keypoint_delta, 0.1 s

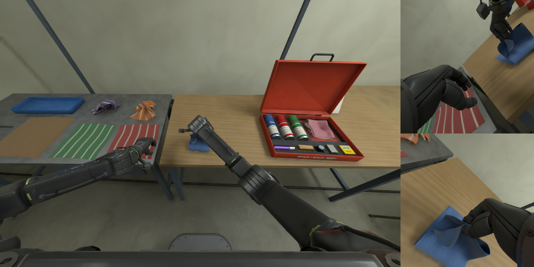R -9 562 480, 0 100 2, 10 -2 99, 0, tips 13 31 105, 18 43 106, 4 42 107, -10 39 102, -24 40 92. L -227 529 363, 6 94 33, -17 34 -93, 24, tips 13 -21 105, 17 -58 105, 4 -58 105, -10 -58 102, -23 -60 92. Base. Head 0 49. Camera 636, 0 75 66, 100 0 0

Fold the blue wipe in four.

R503517532498498473498502473t501513496i499492497m500494497r500501500l500500500 L500500500501498504499501495t500500500i500500500m500500500r500500500l500500500 B500500500 E501500
